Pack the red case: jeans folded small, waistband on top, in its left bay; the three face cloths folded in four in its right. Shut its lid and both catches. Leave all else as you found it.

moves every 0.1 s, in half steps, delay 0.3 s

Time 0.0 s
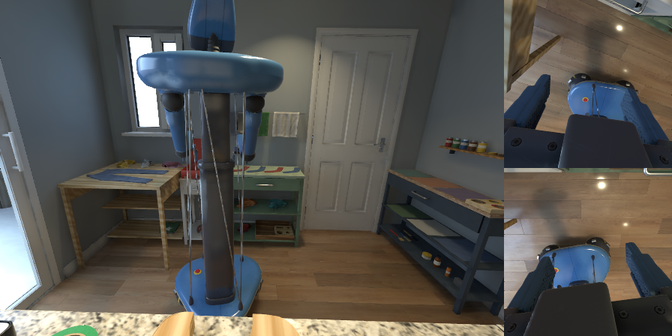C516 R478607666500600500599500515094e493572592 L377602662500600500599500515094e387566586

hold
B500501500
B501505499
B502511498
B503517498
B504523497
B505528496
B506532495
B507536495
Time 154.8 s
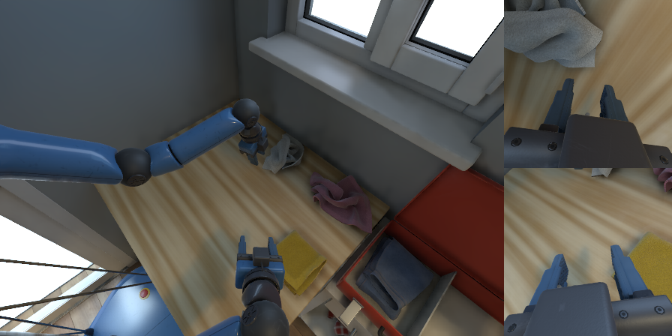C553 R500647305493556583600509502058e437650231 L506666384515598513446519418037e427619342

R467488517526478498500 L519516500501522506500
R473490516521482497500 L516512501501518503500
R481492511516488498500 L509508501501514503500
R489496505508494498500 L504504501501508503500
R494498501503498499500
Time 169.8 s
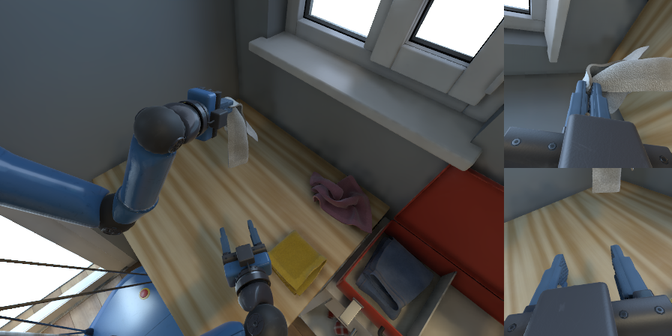C553 R490642311474531591596499528058e434650230 L486594368537544582482590460007e418633316

hold
hold
hold
hold
hold
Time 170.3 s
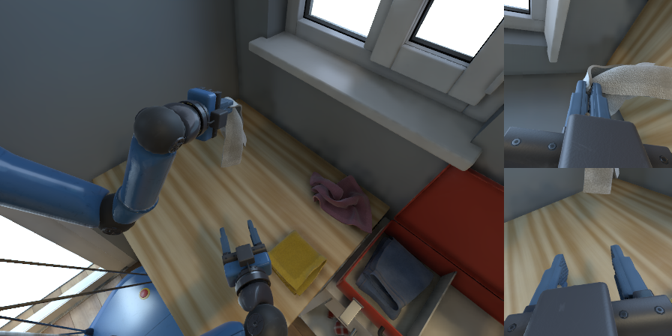C553 R490642311474531591596499528058e434650230 L486594368537544582482590460007e418633316

hold
hold
hold
hold
hold
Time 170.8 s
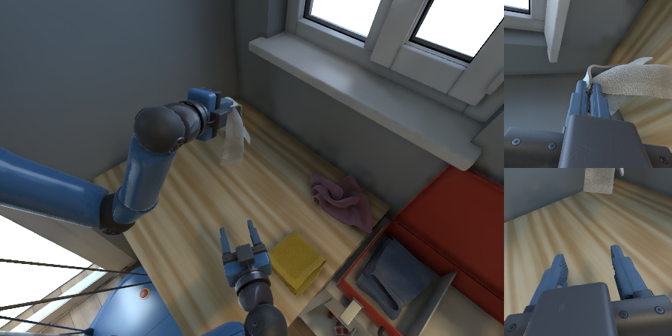C553 R490642311474531591596499528058e434650230 L486594368537544582482590460007e418633316

hold
hold
R499500502
R490498512503508499500
R477496523506516502503
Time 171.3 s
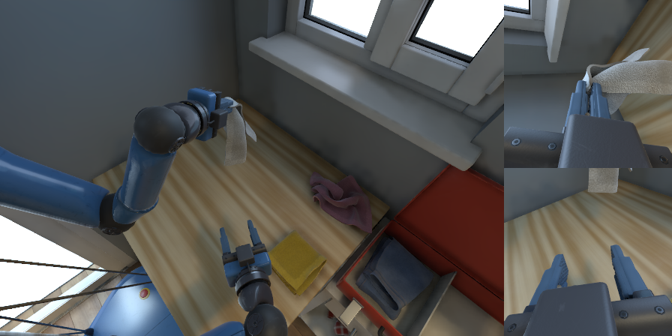C553 R490642311474531591596499528058e434650230 L486594368537544582482590460007e418633316

R467494536509524501500 L497498501
R462492547512530500500
R461490551513534502500
R464490551513534502500
R469492551512536500500
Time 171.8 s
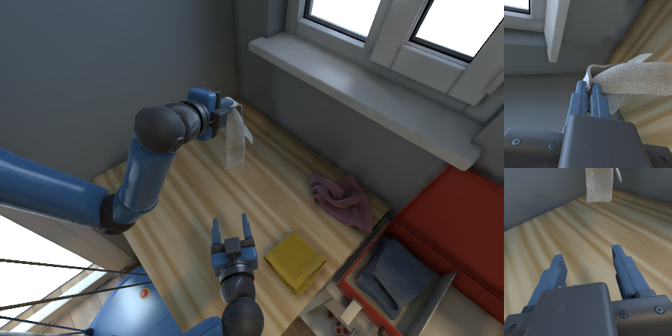C553 R484642319489525596599499511061e423648223 L485594368537544582482590460007e418633316

R474494550510534499500
R484492547510528499500
R490494544508524498500
R496494543506522499500
R497494541506520499500
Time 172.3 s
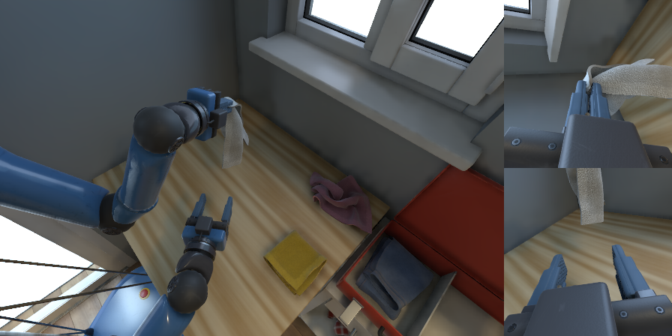C553 R476640333519515597598500481061e423646210 L485594368537544582482590460007e418633316

R499494542506518499500
R499496531503514499500
R501496513
hold
hold
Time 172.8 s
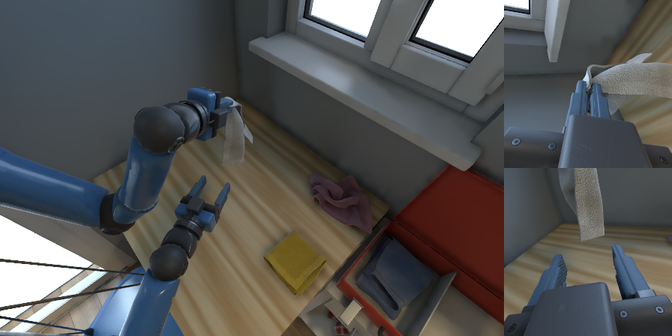C553 R475638343536511593593500464061e431648214 L485594368537544582482590460007e418633316

hold
hold
hold
hold
hold
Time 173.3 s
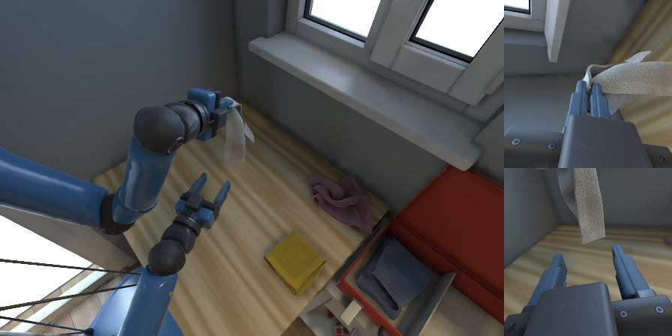C553 R476638344537511592593500463061e431648215 L485594368537544582482590460007e418633316

hold
hold
hold
hold
hold
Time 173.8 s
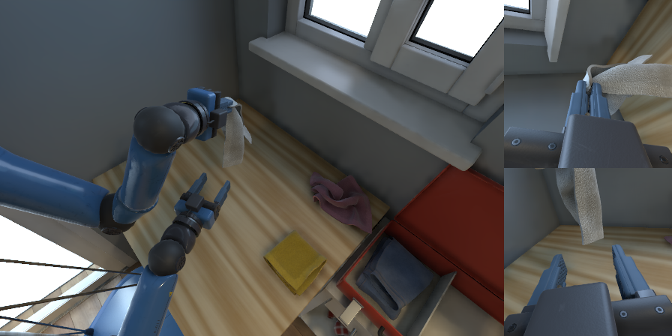C553 R476638344537511592593500463061e431648214 L485594368537544582482590460007e418633316

hold
hold
hold
hold
hold
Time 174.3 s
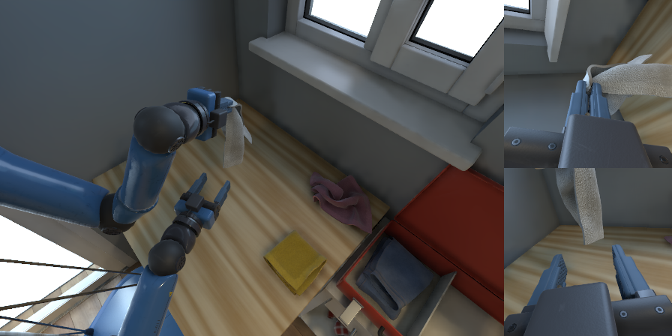C553 R476638344537511592593500463061e431648214 L485594368537544582482590460007e418633316

hold
hold
hold
hold
hold
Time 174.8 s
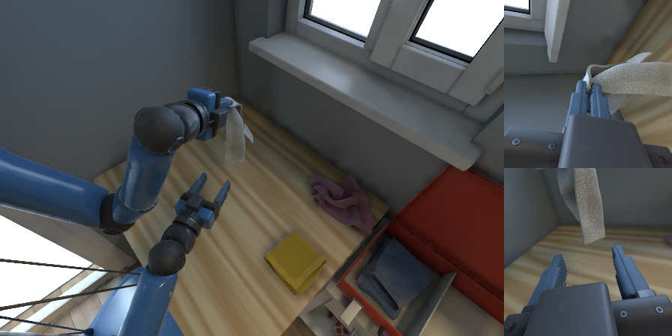C553 R476638344537511592593500463061e431648214 L485594368537544582482590460007e418633316

hold
hold
hold
hold
hold
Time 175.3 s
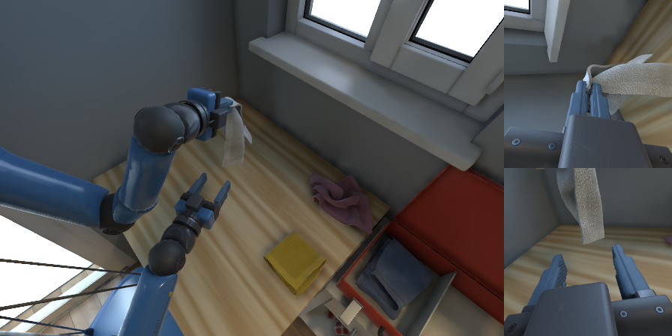C553 R476638344537511592593500463061e431648214 L485594368537544582482590460007e418633316

hold
hold
hold
hold
hold
hold
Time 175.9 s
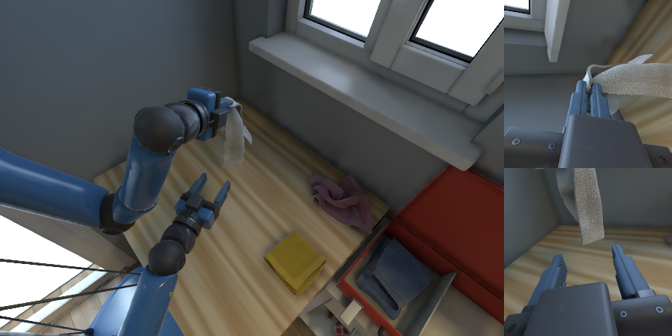C553 R476638344537511592593500463061e431648214 L485594368537544582482590460007e418633316

hold
hold
hold
hold
hold
hold
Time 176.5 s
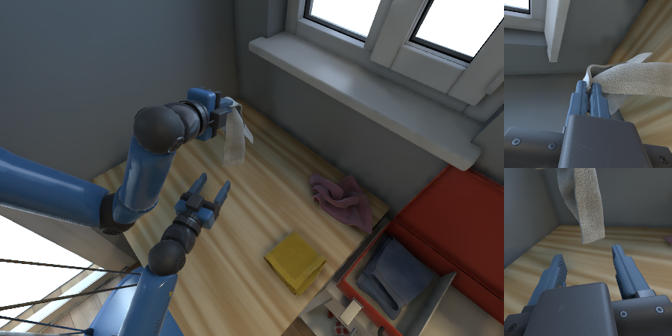C553 R476638344537511592593500463061e431648214 L485594368537544582482590460007e418633316

hold
R508500520
R516500542501502498496
R521500552
R519500551500502500494
R520498549
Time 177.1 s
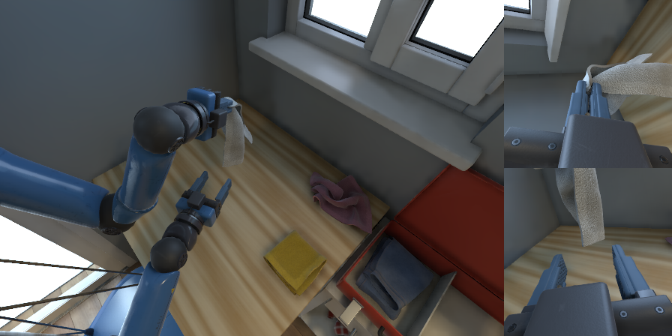C553 R477638348537510592593499463061e432649219 L485594368537544582482590460007e418633316

R518498545
R511498527
hold
hold
R499500497500500500481
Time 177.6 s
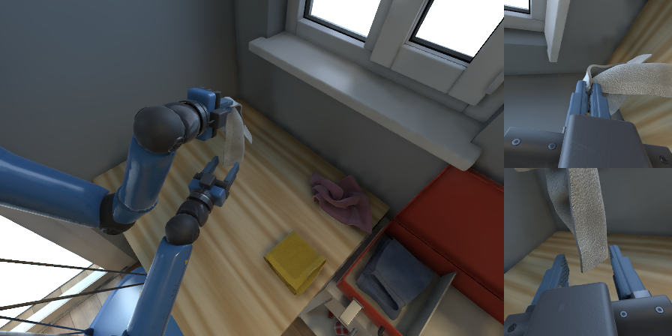C553 R482638360538510592592499462055e436650232 L485594368537544582482590460007e418633316

R500500500
hold
hold
hold
hold
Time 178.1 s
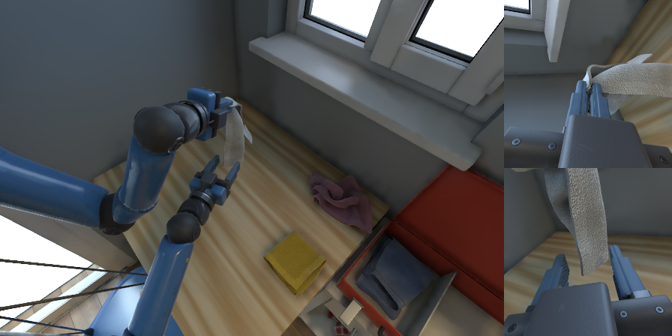C553 R483638360538510592592499462043e436650232 L485594368537544582482590460007e418633316

R498500499500500500482
hold
hold
R500498500
hold
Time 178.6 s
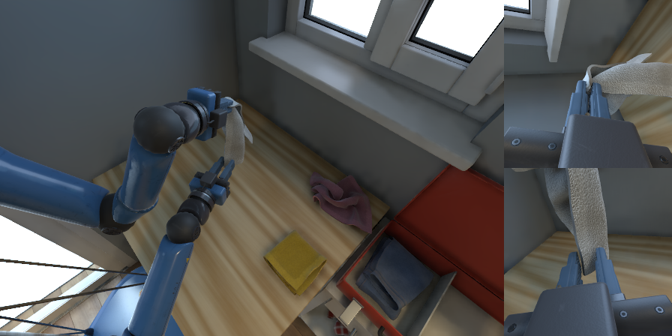C553 R482638360538510592592499462018e436650232 L485594368537544582482590460007e418633316

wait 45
R500500500500500500491
R500500500500500500491
R500500500500500500491
hold
R500498500500500500495
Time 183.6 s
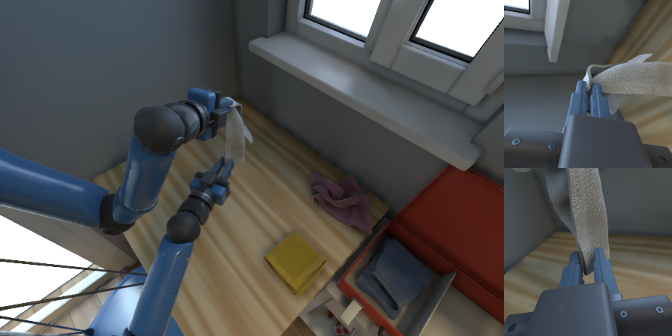C553 R482638360538510592592499462018e436650232 L485594368537544582482590460007e418633316

hold
hold
hold
hold
hold
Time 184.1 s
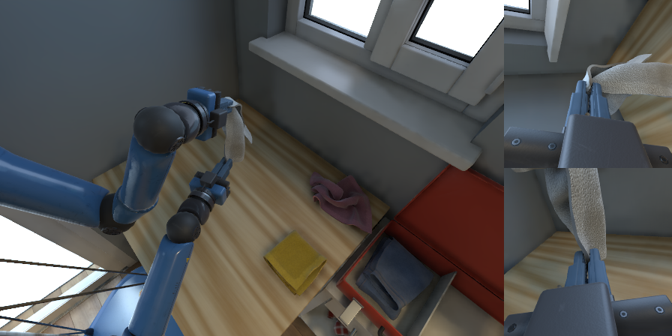C553 R483638360538510592592499462003e436650232 L485594368537544582482590460007e418633316

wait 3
R501500498 L500500500501500498500
R508498488495502497500 L495500504499502494500
R518494476491504492500 L489502510497504491500
R529488467485504486500 L483506515494506487500
R537482462483506482500 L479512517494506484500
R538476460482506481500 L479518517492508483500
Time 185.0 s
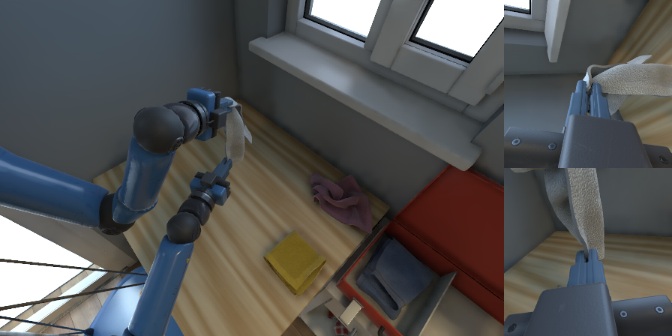C553 R484638358539512591592497461003e436650230 L485594369539544581484590459007e416634317

R537474462482506481500 L480520516490508482500
R534470467480506482500 L482522512492506480500
R531470470479506481500 L486524507492506480500
R529468474480506480500 L489526505490508482500
R527468477482506481500 L492526502490508482500
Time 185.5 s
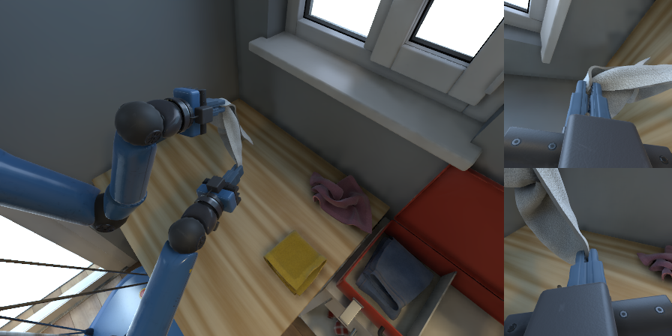C553 R493632348546520587588475459003e436650230 L480598373551543574494588453007e405640321

R523468479482506481500 L495526497490506482500
R522470481482506481500 L496524495490506482500
R518472483482508481500 L499524494490508482500
R516472487482508481500 L500524493490508482500
R515472488480506482500 L502522489490508482500
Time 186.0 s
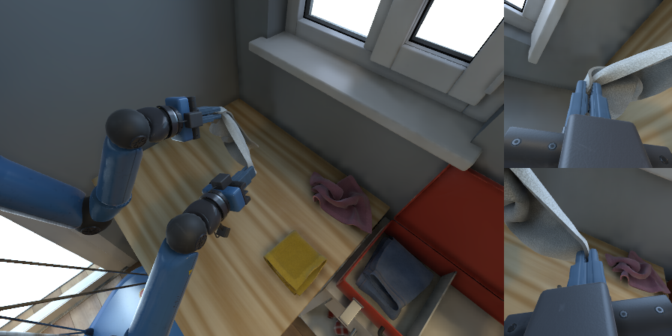C553 R500624341554526580579453462003e438649234 L477606373563540567505583445007e392645320

R515472488480506482500 L502520489490506482500
R514474490480506480500 L503520488492506480500
R511476490480506482500 L504520486490508482500
R511474490480506487500 L505520484486506481500
R510474492479506491500 L507520486480504482500
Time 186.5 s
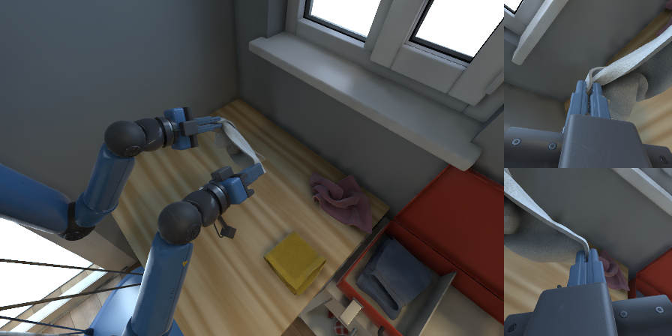C553 R505616338564530571567433468003e441649241 L478612371574534558515576437007e380648317

R509474494481506492500 L507522486479504484500
R511474495482506495500 L508520484479504484500
R509472497482506495500 L509520482479506481500
R507472497480506494500 L510522481479506481500
R506472499480506494500 L512524479478504483500
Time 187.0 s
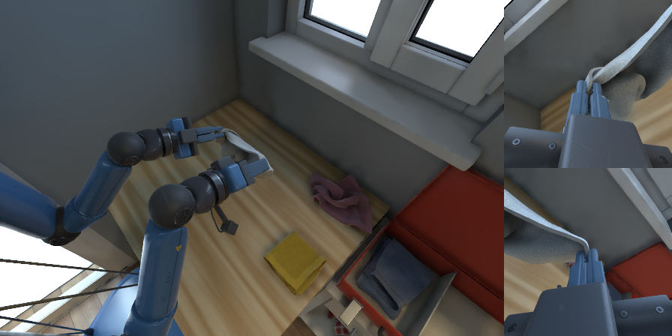C553 R508610335570535562559422477003e444647248 L479617367581530550522564426007e373649315

R504472501480506494500 L513524477478504483500
R502470504480506494500 L515526474479504484500
R499468504481506492500 L517526470479504484500
R497468508481506492500 L519526467479506481500
R495470511480506494500 L520526465479506481500
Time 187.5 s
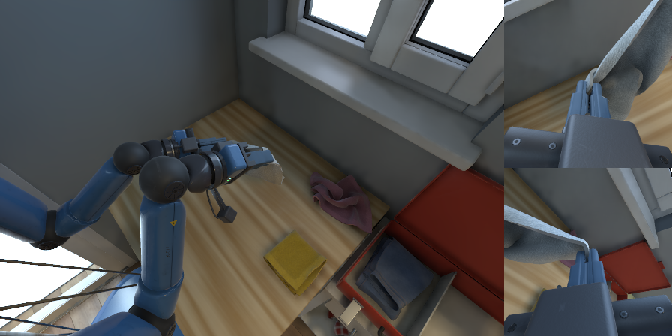C553 R510602335576542550553416490003e449642265 L483624361588525540528541413007e366650312

R492470516480506494500 L524524463479504484500
R488472518481506492500 L529522459479504484500
R486476522481506492500 L533518457478506483500
R484478521483506493500 L531516456479506484500
R485484519486506496500 L527512463483504486500
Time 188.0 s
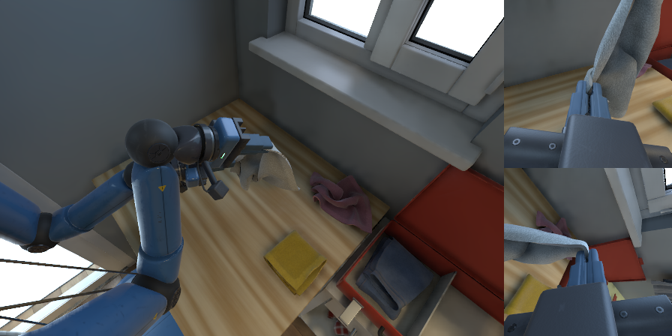C553 R508594338581546537548412504003e449635278 L489631352593517532529519406007e363650311

R488488514489504495500 L521508471487502491500
R493492507 L511506483492502497500
hold
hold
hold
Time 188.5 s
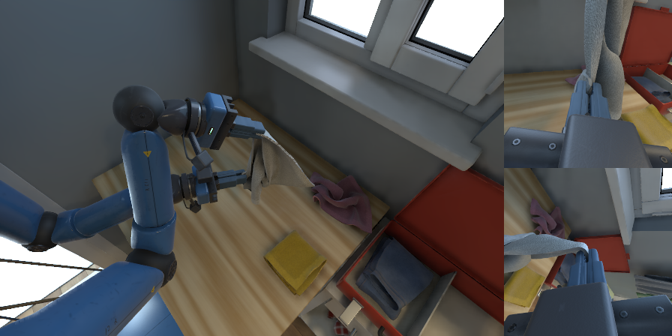C553 R505590343584547526545412515003e447630286 L496633342596509527527500404007e364650312

hold
hold
hold
hold
hold
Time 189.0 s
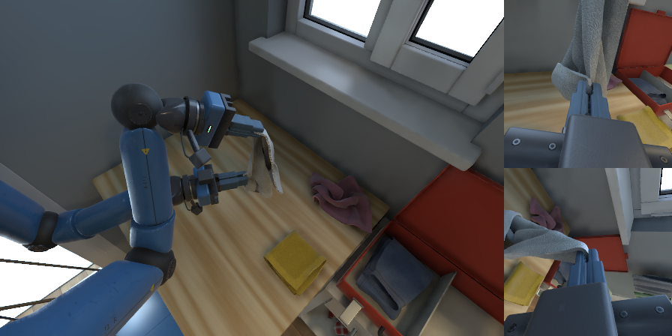C553 R504590343584547526544412514003e447630286 L496633342596509526526500404007e364650312

L500504500501500503540
L499502502499500504540
L499502502499500504540
L499500502499500502540
L500496500500500500527
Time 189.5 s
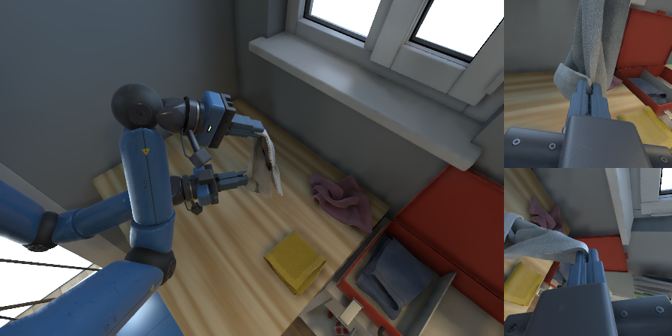C553 R504590343584547526544412514003e447630286 L496633342596509526526500404007e365650312

hold
hold
hold
hold
hold
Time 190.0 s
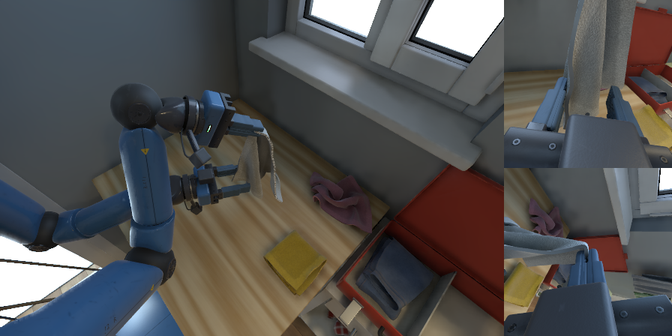C553 R504590343585546526544411514003e447630286 L496633342596510526526500404055e365650312

hold
hold
hold
hold
hold
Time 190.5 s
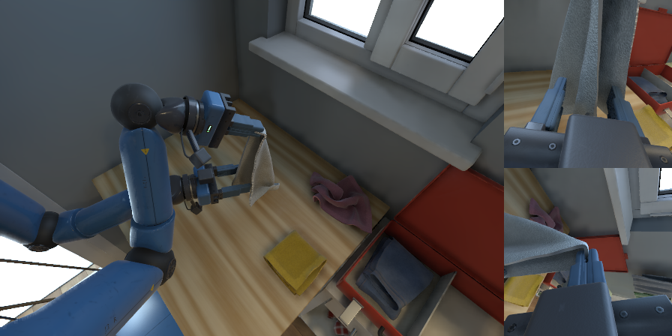C553 R504590343585546526544411514003e447630286 L496633342596510526526500404055e365650312

hold
hold
hold
hold
hold
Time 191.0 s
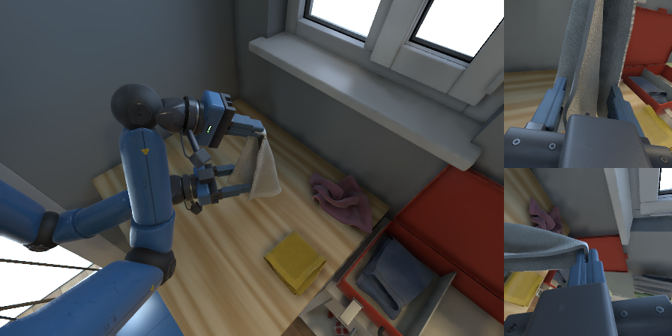C553 R504590343585546526544411514003e447630286 L496633342596510526526500404055e365650312

hold
hold
hold
hold
hold
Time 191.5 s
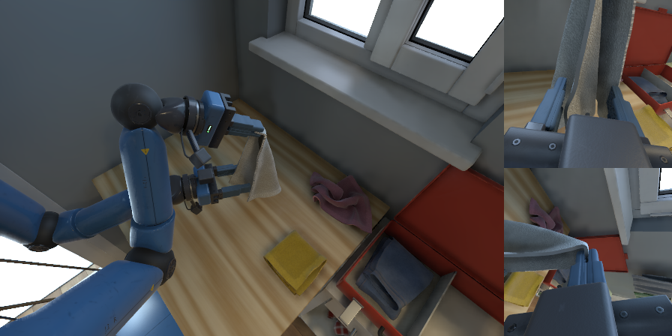C553 R504590343585546526544411514003e447630286 L496633342596510526526500404055e365650312

hold
hold
hold
hold
hold
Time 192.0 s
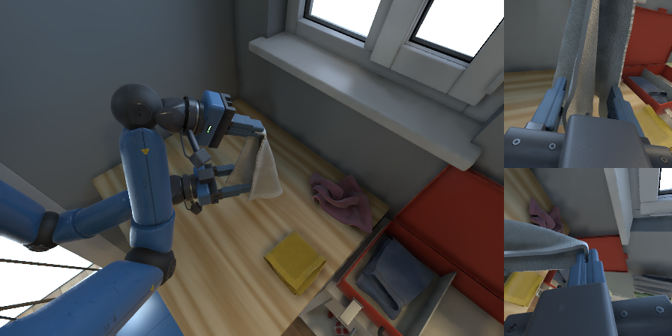C553 R504590343585546526544411514003e447630286 L496633342596510526526500404055e365650312

hold
hold
hold
hold
hold
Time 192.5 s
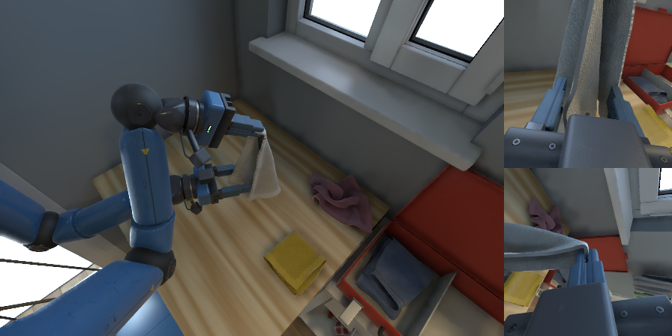C553 R504590343585546526544411514003e447630286 L496633342596510526526500404055e365650312

hold
hold
hold
hold
hold
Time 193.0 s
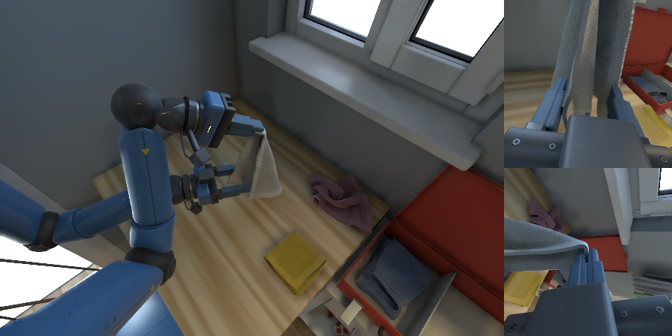C553 R504590343585546526544411514003e447630286 L496633342596510526526500404055e365650312

hold
hold
hold
hold
hold
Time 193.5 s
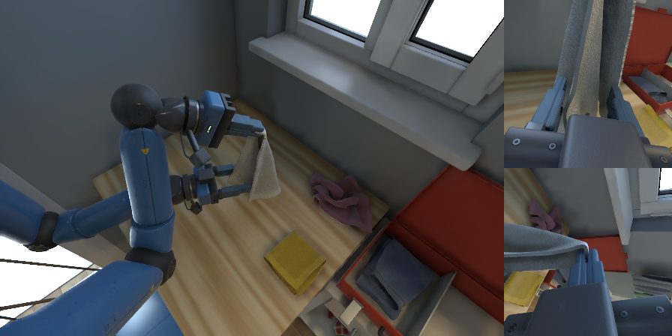C553 R504590343585546526544411514003e447630286 L496633342596510526526500404055e365650312

hold
hold
hold
hold
hold
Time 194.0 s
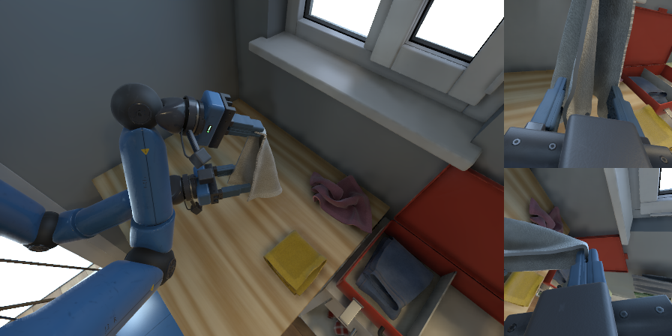C553 R504590343585546526544411514003e447630286 L496633342596510526526500404055e365650312

hold
hold
hold
hold
hold
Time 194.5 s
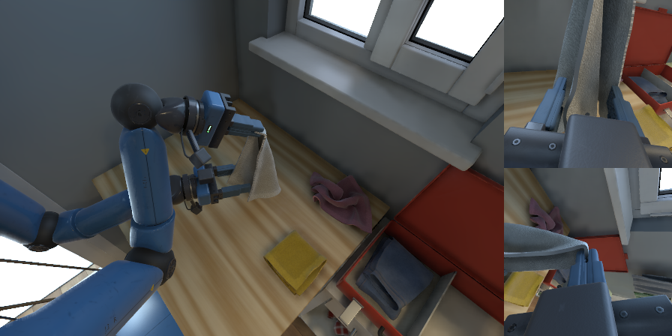C553 R504590343585546526544411514003e447630286 L496633342596510526526500404055e365650312

hold
hold
hold
hold
hold
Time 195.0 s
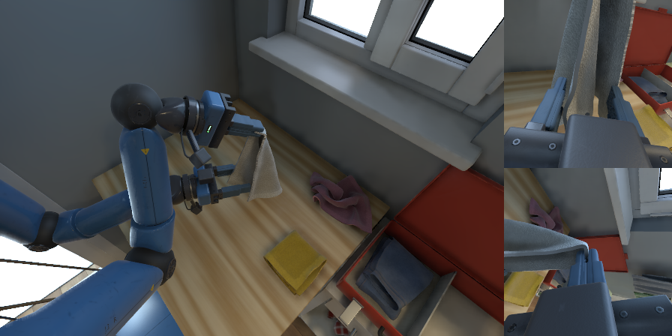C553 R504590343585546526544411514003e447630286 L496633342596510526526500404055e365650312

hold
hold
hold
hold
hold
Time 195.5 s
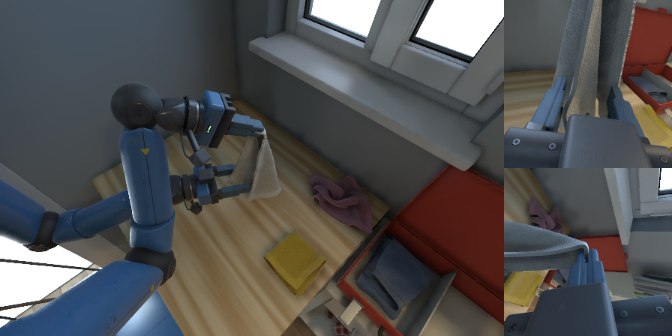C553 R504590343585546526544411514003e447630286 L496633342596510526526500404055e365650312

hold
L487506501500498500500
L476514503500496500495
L472516506500494500497
L472516506500494500495
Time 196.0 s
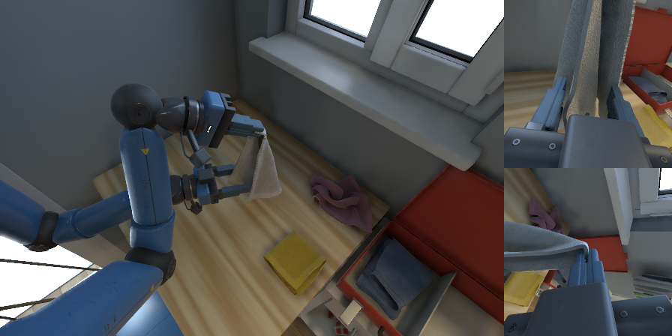C553 R504590343585546526544411514003e447630286 L496633342596510526526500404055e364650312

L471516505500496500500
L475514505500496500500
L485508505
L494502501
hold
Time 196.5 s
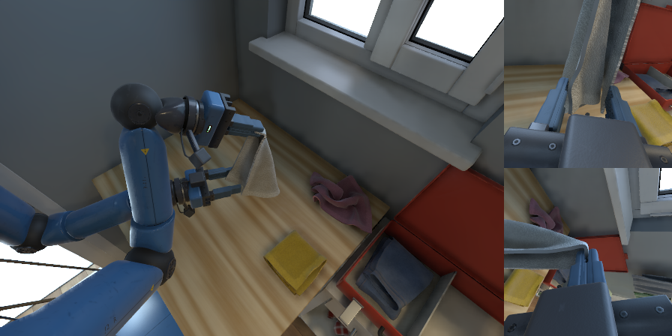C553 R504590343585546526544411514003e447630286 L488638343595511530531500405050e356649310

hold
hold
hold
hold
hold
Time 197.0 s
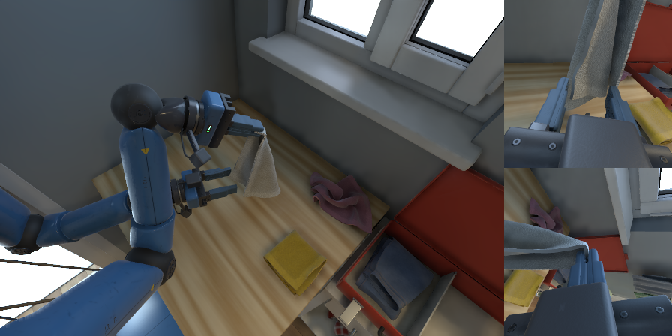C553 R504590343585546526544411514003e447630286 L487639344594511531531500405050e355649310

hold
hold
L504500505500500500496
L508502510500500500486
L510502511
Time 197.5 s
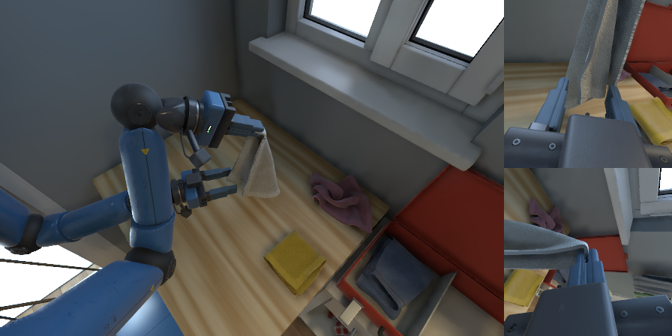C553 R504590343585546526544411514003e447630286 L487639344594511531532500405050e355649310

L510502511
L506500506
hold
hold
L498500499500500500482
